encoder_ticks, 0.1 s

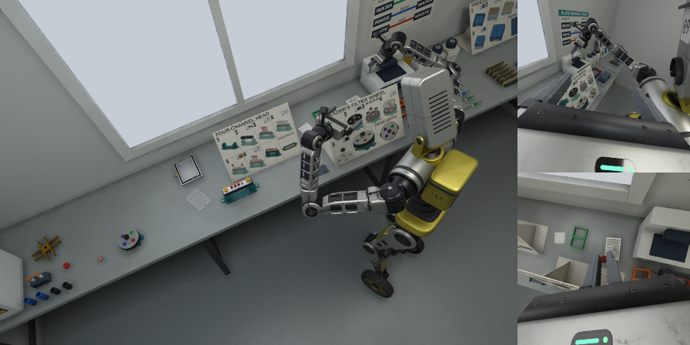R joints 79 66 -49 95 -106 93 23, 522 -394 366, 52 0 -86, 0 -100 0, 11. L joints 71 38 -15 108 -56 82 -11, 345 98 559, -5 -97 -25, -100 5 3, 110. Torso joints 456. Base. Camera -134 902 1629, 45 -32 -83, -74 -66 -15
2943,2795,1495,3130,840,3107,2311,11,2860,2481,1876,3282,1412,2978,1920,110,456,0,0,2048

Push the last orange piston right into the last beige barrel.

2943,2796,1495,3133,840,3107,2313,0,2859,2482,1877,3283,1413,2978,1920,110,456,18,1,2125
